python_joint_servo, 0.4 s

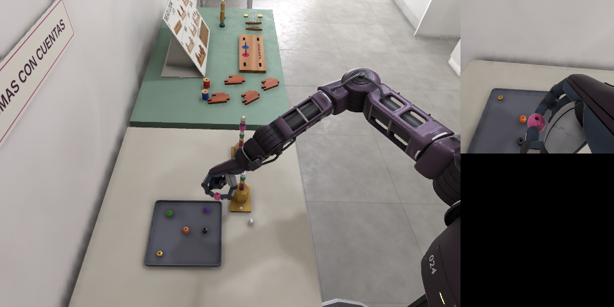R joints 93 61 -107 102 -113 31 -102, 566 -183 144, 8 56 -83, 98 -18 -3, 8, tips 15 24 90, 15 52 92, 6 37 54, -8 34 49, -18 34 45. Torso joints 693. Base. Camera 481 272 832, 8 -66 -74, -99 -15 3
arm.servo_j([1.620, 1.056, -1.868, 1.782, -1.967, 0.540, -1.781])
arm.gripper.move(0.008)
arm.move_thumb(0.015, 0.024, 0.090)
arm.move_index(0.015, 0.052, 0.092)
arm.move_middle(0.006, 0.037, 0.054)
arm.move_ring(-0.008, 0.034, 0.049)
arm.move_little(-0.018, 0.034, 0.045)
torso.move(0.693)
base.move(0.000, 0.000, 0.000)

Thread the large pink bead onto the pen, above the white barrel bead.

arm.servo_j([1.762, 1.298, -1.825, 1.820, -1.582, 0.671, -2.211])
arm.gripper.move(0.000)
arm.move_thumb(0.015, 0.028, 0.088)
arm.move_index(0.016, 0.047, 0.089)
arm.move_ring(-0.009, 0.035, 0.048)
arm.move_little(-0.018, 0.035, 0.044)
